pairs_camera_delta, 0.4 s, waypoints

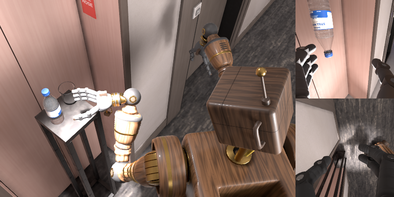R 281 -204 1555, -11 56 82, 73 60 -32, 56, tips 0 -38 145, 23 36 147, 0 36 147, -23 100 131. L -295 31 1153, -98 16 -12, 19 68 -71, 114, tips 0 67 145, 23 -65 146, 0 -65 146, -23 -65 146. Camera 2295, 2 -61 -79

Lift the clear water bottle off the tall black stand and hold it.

R: position x=+0 y=+0 z=+0 rotation rx=+0.0 ry=+0.0 rz=-0.1 thumb thumb_x=+0 thumb_y=-1 thumb_z=+0 index index_x=+0 index_y=+0 index_z=+0 middle middle_x=+0 middle_y=-1 middle_z=+0 ring ring_x=+0 ring_y=+3 ring_z=-3 | L: position x=-31 y=-15 z=+43 rotation rx=+8.3 ry=+7.0 rz=+12.5 grip=-1 thumb thumb_x=+0 thumb_y=-1 thumb_z=+0 index index_x=+0 index_y=+0 index_z=+0 middle middle_x=+0 middle_y=+0 middle_z=+0 ring ring_x=+0 ring_y=+1 ring_z=+0
